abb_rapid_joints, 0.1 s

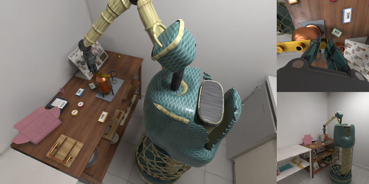R joints 148 14 14 108 -26 -46 138, 712 -200 287, 0 1 -100, 91 -41 0, 21. Torso joints 669. Base. Camera 52 490 1091, 23 -58 -78, -94 -34 -1
MoveAbsJ [147.9,13.9,14.1,107.6,-26.5,-46.1,138.4], vmax, fine, tool0;
g_MoveTo 21.0;
Set_torso [669.0];
Set_base [0.0,0.0,0.0];

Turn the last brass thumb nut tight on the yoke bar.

MoveAbsJ [148.6,10.6,11.2,107.5,-21.2,-44.9,150.5], vmax, fine, tool0;
g_MoveTo 0.0;
Set_base [0.1,0.1,0.0];
